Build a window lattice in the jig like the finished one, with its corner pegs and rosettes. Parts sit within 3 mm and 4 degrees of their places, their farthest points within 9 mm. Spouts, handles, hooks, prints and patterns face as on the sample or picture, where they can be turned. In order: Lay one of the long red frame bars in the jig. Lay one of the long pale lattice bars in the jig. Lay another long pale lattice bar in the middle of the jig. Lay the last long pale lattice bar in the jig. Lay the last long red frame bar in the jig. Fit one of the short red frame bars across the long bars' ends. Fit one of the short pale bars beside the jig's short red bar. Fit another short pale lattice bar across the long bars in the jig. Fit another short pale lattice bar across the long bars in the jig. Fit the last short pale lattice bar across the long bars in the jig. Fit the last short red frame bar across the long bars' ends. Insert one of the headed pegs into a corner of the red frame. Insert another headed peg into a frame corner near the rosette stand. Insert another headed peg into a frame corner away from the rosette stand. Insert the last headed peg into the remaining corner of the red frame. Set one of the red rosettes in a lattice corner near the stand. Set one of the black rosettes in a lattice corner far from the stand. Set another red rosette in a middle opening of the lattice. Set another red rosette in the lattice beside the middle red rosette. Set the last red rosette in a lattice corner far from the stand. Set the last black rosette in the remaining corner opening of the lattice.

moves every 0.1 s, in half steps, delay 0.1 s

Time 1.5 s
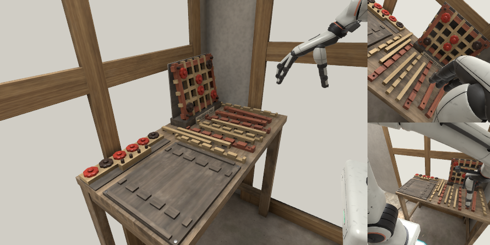C526 R615567458500600500416500554136t521485675i530648677m506649678r482650673l460647646e632473346

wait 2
Ri501500500m501500500r500485502l500497502
Ri503500500m502500500r501441491l502469509
Rm503500500r502416458l509424494
Ri503501500r503428424l511413455
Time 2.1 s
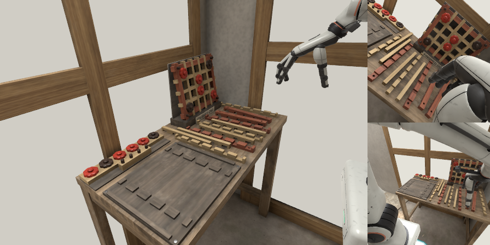C526 R615567458500600500416500554136t521485675i533648677m508649678r484574648l466590650e632473346

Rr501467433l506445432
Rr501494464l502484451
Rr501500491l501501481
Ri500499500r501500497l501501494
